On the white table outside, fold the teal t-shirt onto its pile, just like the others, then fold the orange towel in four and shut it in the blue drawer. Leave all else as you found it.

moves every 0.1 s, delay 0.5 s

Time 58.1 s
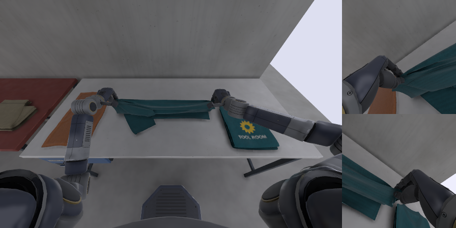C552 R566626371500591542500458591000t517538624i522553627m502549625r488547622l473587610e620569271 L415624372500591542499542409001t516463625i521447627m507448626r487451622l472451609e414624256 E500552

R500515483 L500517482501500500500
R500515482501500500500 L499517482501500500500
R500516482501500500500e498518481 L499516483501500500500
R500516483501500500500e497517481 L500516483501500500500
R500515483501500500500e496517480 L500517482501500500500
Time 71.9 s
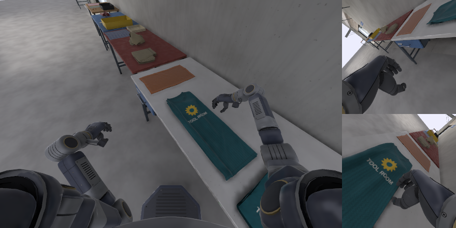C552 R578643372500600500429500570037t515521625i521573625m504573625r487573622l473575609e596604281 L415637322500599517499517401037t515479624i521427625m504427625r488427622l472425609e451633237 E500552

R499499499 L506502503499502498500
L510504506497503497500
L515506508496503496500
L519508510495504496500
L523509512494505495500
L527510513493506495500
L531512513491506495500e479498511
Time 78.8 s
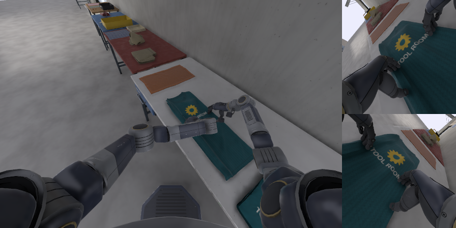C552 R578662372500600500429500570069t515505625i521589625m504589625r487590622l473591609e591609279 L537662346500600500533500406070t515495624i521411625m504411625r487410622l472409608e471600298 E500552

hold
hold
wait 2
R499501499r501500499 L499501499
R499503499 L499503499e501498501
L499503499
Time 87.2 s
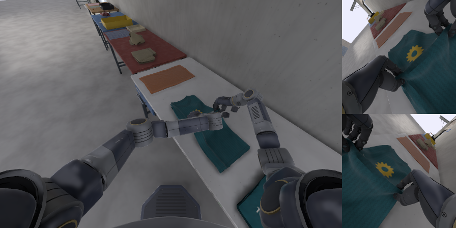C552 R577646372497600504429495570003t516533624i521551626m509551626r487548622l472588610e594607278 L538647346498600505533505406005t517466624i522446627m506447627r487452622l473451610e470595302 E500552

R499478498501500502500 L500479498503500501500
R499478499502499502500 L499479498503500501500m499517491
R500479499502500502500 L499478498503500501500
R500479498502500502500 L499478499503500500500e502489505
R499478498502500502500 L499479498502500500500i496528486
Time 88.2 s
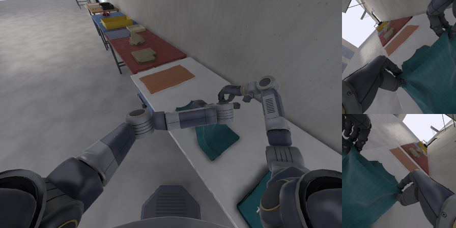C552 R577623371489599511430484569002t516534624i521551626m509551626r487548622l472588610e598603278 L538623346495599515533516407005t516466624i522446627m505446627r487452622l473451610e471587306 E500552

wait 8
R500490498501500501500 L499491499502500500500
R500482498502501502500 L499482499503501501500
R500479497503501502500 L499479499503501501500
R499480497503501502500m496486492 L499479499503501501500
R499480498502501502500 L498480498503501501500
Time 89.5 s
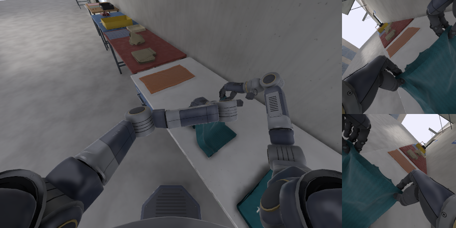C552 R577619372487598512430482569002t516534624i521551626m509551626r487548622l472588610e599602278 L538619346494598516533517407005t516466624i522446627m505446627r487452622l473451610e472584307 E500552

R500480498502501502500e505492501 L498480499504501501500
R500479498502501502500 L498480499504501501500
R500480497502501502500 L498480499503501501500
R499480497503501503500 L499480499503501501500e501488503
R499479498503501503500 L499480499503501501500e501487503
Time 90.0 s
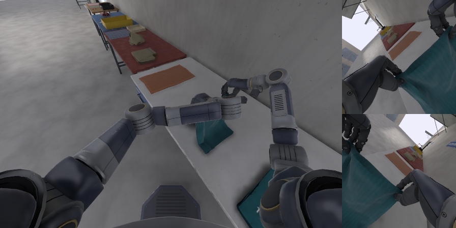C552 R578611371485597516431478569002t515534624i521551626m508551626r487548622l472588610e600601278 L538611346493598521531522408005t516466624i522446627m505446627r487452622l473451610e472581308 E500552

R500480498502501502500 L498480499503501501500e501490502
R500480498502501502500 L498481499503501501500e501490502
R500480498503501502500 L499480499504501501500
R500480497502501502500 L499481499503501501500
R500482494501503502500 L499482499502503500500
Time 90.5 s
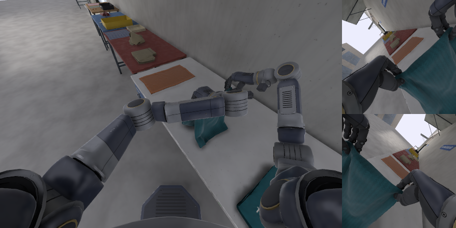C552 R578601371481596521434472569002t515534624i521551626m507551626r487548622l472588610e602598279 L537601347491596527529528408005t516466624i522446627m505446628r487452622l473451610e473576309 E500552

R501483492501505501500 L498483499501505500500
R502484491501505500500 L498484499501505500500
R502484491501505500500 L498485499501505500500
R503484491501506500500 L499485499501506500500
R503484491501506501500 L499484500501506500500
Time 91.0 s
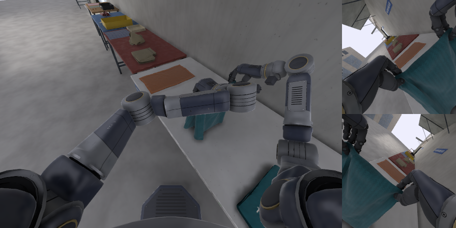C552 R578590370477594525436466569002t515534624i521551626m507552626r487548622l472588610e604595280 L537590347490594533526534410005t516465624i522445627m505446628r487452622l473451610e473570310 E500552

R502484491501505501500 L498484500501506500500
R502484491501505500500e506494496 L498484500501505500500e493491503
R502484491500506500500 L499484499501505500500e493489503
R502485491500506500500 L499484499501506500500e495493502
R502484491501505501500 L498484499501506500500e494495502
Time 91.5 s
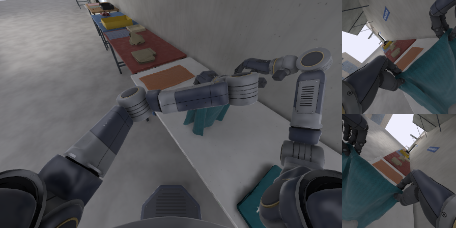C552 R580581366479593529444465575002t515534624i521551626m507552626r487548622l472588610e606595277 L537581347493593535517536408005t517465624i522445627m505446628r487452622l473451610e471567312 E500552

R502485491501505501500 L498486499501505500500e493495502
R500491494 L499491499501503500500
hold
R499499499
hold
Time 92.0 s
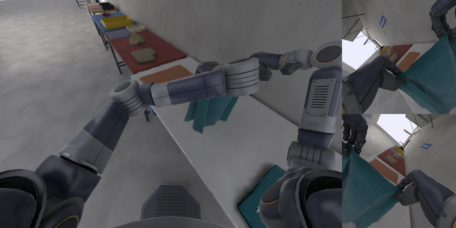C552 R582573362482593532453463580002t515534624i521551626m507552626r487548622l472588610e609592275 L537573348497593537507537407004t517465624i522445627m505446628r487452622l473451610e467562313 E500552

hold
hold
hold
L498499499
hold
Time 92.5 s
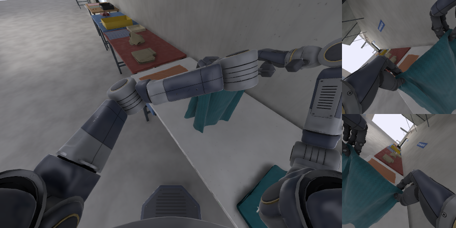C552 R583569360482593533457462582002t515534624i521551626m507552626r487548622l472588610e610591275 L537569348499593538502538408004t518465624i522445627m505446628r487453622l473451610e466560314 E500552

hold
hold
hold
hold
hold
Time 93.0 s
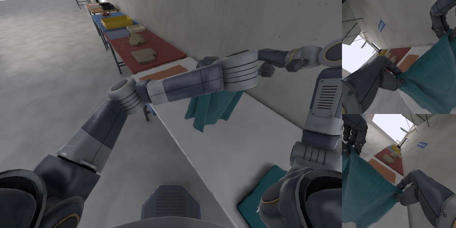C552 R583569360482593533457462582002t515534624i521551626m507552626r487548622l472588610e610591275 L537569348499592538502538408004t518465624i522445627m505446628r487453622l473451610e466561314 E500552

hold
hold
hold
B499499497
B497498489
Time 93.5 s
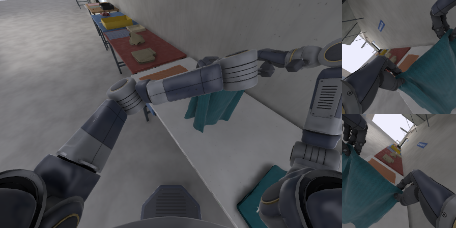C552 R583569360482593533457462582002t515534624i521551626m507552626r487548622l472588610e610591275 L537569348499593538502538408004t518465624i522445627m505446628r487453622l473451610e466561314 E500552

B494496479
B491495469
B489494461
B487492453
B485491446
B483491439
B481490433
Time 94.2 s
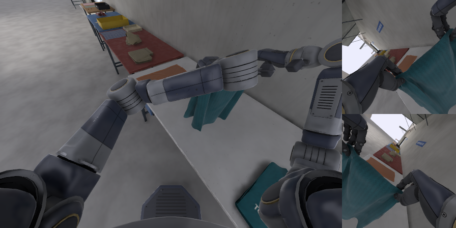C552 R583569360482593533457463582002t515534624i521551626m507552626r487548622l472588610e611591274 L537569348499593538502538407004t518465624i522445627m505446628r487453622l473451610e467560313 E500552

B480489428
B479488425
Lt502458477m500517491 B479488423
B478488422
B478489421
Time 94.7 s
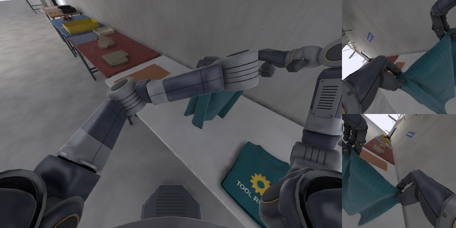C552 R583569360482593533457462582002t514534624i521551626m507552626r487548622l472588610e610591274 L537569348499593538502538408004t519465624i522445627m505446628r487453622l473451610e466560313 E500552

Li497530486m501517491 B478489422
B479489425
Lt501458477 B480489429
B481489433
B483490438
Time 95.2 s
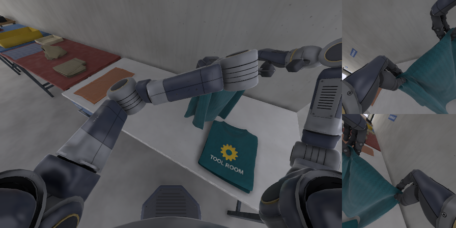C552 R583569360482593533457462582002t514534624i521551626m508552627r487548622l472588610e609591274 L537569348499593538502538408004t520465624i521445627m504447627r487453622l473451610e465560313 E500552

B485491444
R498499499500501499500 B487492451
B489494460
B491495469
B494496478
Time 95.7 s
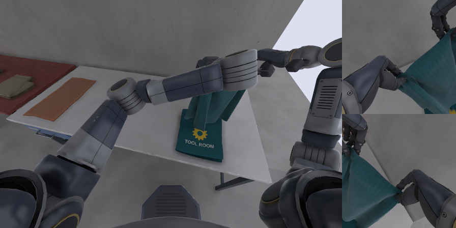C552 R583569360482593533457462582002t514535624i521551626m508552627r487548622l472588610e609591275 L537569348499592538502538408003t521465625i521445627m505448627r487453622l473451610e465561314 E500552

Rt507540479 B497498487
hold
hold
hold
hold
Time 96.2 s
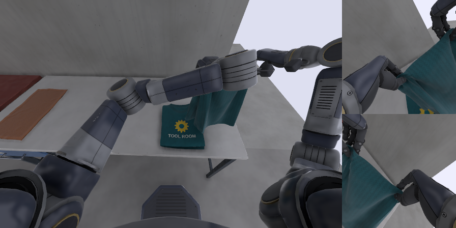C552 R583569361483593534457462582002t514535624i521551626m508552627r487548622l472588610e609591275 L537569349499592538502538408003t522464625i521445627m505448627r487453622l473451610e465561314 E500552

hold
hold
hold
hold
L498499499
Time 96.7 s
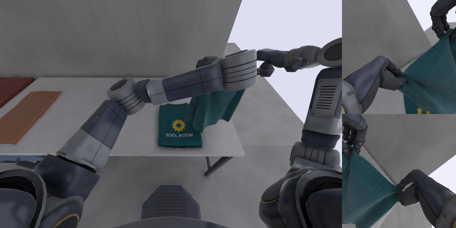C552 R583569360483593533457463582002t514535624i521551626m508552627r487548622l472588610e610591274 L537569348499593538503538407003t522464625i521445627m505449627r487453622l473451610e466561313 E500552

hold
hold
hold
hold
hold
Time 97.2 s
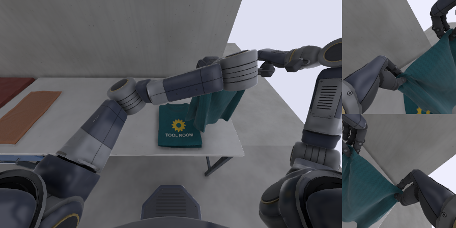C552 R583569360483593533457462582002t514535624i521551626m508552627r487548622l472588610e610591275 L537569348499592538502538408003t522464625i521445627m505449627r487453622l473451610e466561314 E500552

hold
hold
hold
hold
hold
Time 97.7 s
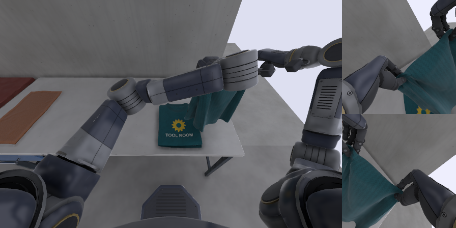C552 R583569360483593533457463582002t514535624i521551626m508552627r487548622l472588610e610591275 L537569348499592538502538408003t522464625i521445627m505449627r487453622l473451610e466561314 E500552

hold
hold
hold
hold
hold
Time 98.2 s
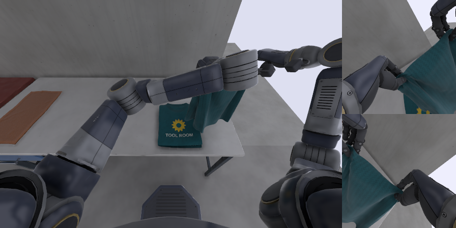C552 R583569360483593533457463582002t514535624i521551626m508552627r487548622l472588610e610591275 L537569348499592538502538408003t522465625i521445627m505449627r487453622l473451610e466561314 E500552

hold
hold
hold
hold
hold
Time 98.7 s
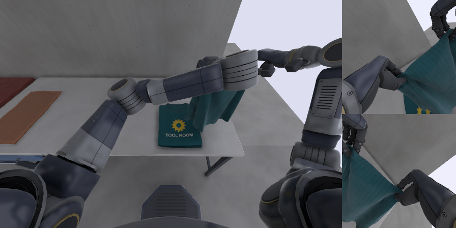C552 R583569360483593533457463582002t514535624i521551626m508552627r487548622l472588610e610591275 L537569348499592538502538408003t522465625i521445627m505449627r487453622l473451610e466561314 E500552

hold
hold
hold
R493499505500501500500 L492500506500501500500
R487499511500502500500 L486500514500502500500
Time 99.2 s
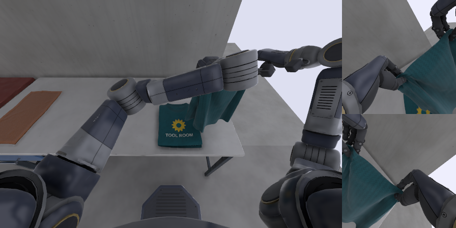C552 R583569360483593533457463582002t514535624i521551626m508552627r487548622l472588610e610591275 L537569348499592538502538408003t522464625i521445627m505449627r487453622l473451610e466561314 E500552

R483500514500502500500 L483500518500502500500
R483500515500502500500 L482500518500502500500
R485499514500502500500 L483500517500502500500
R485499513501502500500 L485500516501502500500
R485500512501502500500 L485499516501502500500
R485500513500502500500 L484499516500502499500e483502501
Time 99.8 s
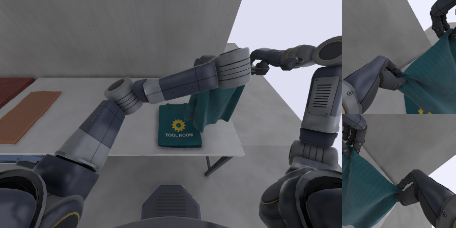C552 R580569363483593533458463583002t514535624i521551626m508552627r487548622l472588610e609590277 L534569352499593538501538407003t522464625i521445627m505449627r487453622l473451610e462561315 E500552

R485499514500502500500 L483500517500502499500e483500501
R484500514501502499500 L483500517500502500500
R484500513501502500500 L483500517500502500500
R485499513500502500500 L484499517501502500500
R485499513500502500500 L484500516501502500500
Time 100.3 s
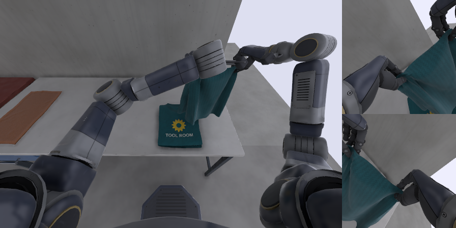C552 R572570371485593534461462584002t514535624i521551626m508552627r487548622l472588610e606589282 L526570362500592538497538408002t522464625i521445627m505449627r487453622l473451610e453564316 E500552

R485499513500502500500 L484500516500502500500
R485500513500502500500 L483500517500502500500
R484500513501502500500e493493510 L483500517500502500500
R485500513501502500500 L483500517500502500500
R485499513500502500500 L484499516501502499500
